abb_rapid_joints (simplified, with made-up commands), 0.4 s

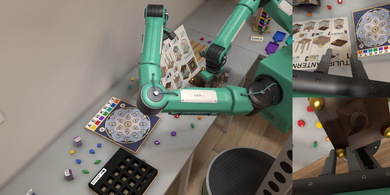R joints 119 -16 -102 100 -63 70 107, 323 204 182, 0 -5 -100, 1 -100 5, 22. L joints 113 65 -88 103 -74 109 -136, 520 387 343, 1 -2 -100, -4 100 -2, 40. Torso joints 587. Base. Camera -318 1025 1176, 56 -39 -73, -58 -82 -1
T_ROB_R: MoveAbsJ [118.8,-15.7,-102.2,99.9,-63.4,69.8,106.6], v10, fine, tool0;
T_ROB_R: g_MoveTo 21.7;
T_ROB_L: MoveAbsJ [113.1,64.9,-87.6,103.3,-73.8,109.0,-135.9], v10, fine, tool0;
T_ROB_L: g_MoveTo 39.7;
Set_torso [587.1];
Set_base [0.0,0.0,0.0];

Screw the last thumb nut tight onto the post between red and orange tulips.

T_ROB_R: MoveAbsJ [118.5,-14.4,-102.2,101.5,-64.5,67.8,107.1], v20, fine, tool0;
T_ROB_R: g_MoveTo 0.0;
Set_base [0.0,0.1,0.0];
